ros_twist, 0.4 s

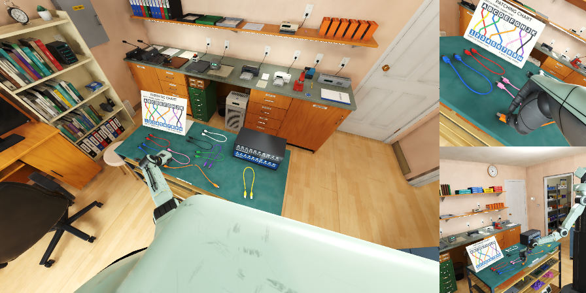R 577 -486 911, 17 -1 -99, -6 -100 0, 0, tips 21 46 146, 22 68 148, 8 52 84, -13 48 76. Base. Head -74 52. Camera 50 -72 1796, 17 -59 -79, -96 -28 0

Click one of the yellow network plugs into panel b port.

twist: {linear: {x: -0.002, y: 0.000, z: 0.024}, angular: {x: 0.00, y: 0.00, z: 0.00}}
gripper: {position: 0.009}
thumb: {thumb_x: 0.000, thumb_y: -0.005, thumb_z: 0.001}
index: {index_x: 0.000, index_y: 0.000, index_z: 0.000}
middle: {middle_x: 0.000, middle_y: 0.000, middle_z: -0.001}
ring: {ring_x: 0.000, ring_y: 0.000, ring_z: 0.000}
cmd_vel: {linear: {x: 0.000, y: 0.000}, angular: {z: 0.000}}
head: {pan: 0.00, tilt: 0.00}
